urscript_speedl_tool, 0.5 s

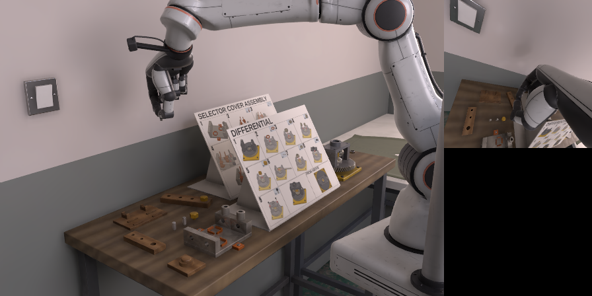R -156 272 1157, -2 100 5, -39 -6 92, 0, tips 24 51 154, 26 80 157, 9 64 88, -14 61 80, -31 59 72. Base. Camera 1457, 0 29 96, 100 2 0

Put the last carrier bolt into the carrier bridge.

speedl(in_tool([-0.227, 0.061, 0.005, 0.03, 0.01, -0.16]), a=5)
rq_move(255)
set_thumb([0.000, 0.000, 0.000])
set_index([0.000, 0.000, 0.000])
set_middle([0.000, 0.000, 0.000])
set_ring([0.000, 0.000, 0.000])
set_little([0.000, 0.000, 0.000])
set_base([0.000, 0.000, 0.000])
